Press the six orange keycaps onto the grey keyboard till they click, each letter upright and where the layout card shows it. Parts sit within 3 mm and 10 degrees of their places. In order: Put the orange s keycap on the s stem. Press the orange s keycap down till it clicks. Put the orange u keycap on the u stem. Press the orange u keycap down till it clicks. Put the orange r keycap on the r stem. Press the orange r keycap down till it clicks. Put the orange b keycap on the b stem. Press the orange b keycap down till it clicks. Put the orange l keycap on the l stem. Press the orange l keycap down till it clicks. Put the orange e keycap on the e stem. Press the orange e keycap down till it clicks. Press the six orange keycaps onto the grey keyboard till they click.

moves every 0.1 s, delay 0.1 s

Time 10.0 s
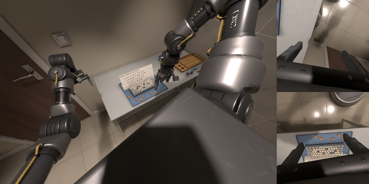C553 R539624357500600500423500436110e575503354 L406623348500600500423500437110e424594276 E460553

hold
B500500505
B500500516
B500500533
R497499500 L497500499 B500500548
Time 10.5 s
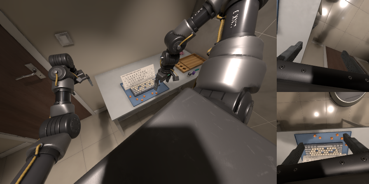C553 R539624357500600500423500436110e576503353 L406623348500600500423500436110e424594277 E460553

B500500560
L497501499 B500500569
R499500499 B500500573
L500500499 B500500572
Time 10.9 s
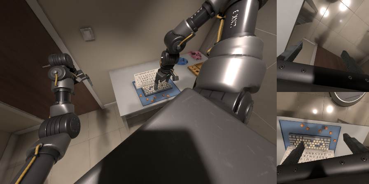C553 R539624357500600500423500436110e578503352 L406623347500600500423500436110e426594278 E460553

B500500567
B500500559
B500500547
B500500531
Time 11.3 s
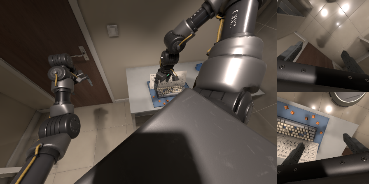C553 R539624357500600500423500436110e577503353 L406623347500600500423500436110e425594278 E460553

R502500500 L502499500 B500500516
R504500500 L504499501
L503499501
hold
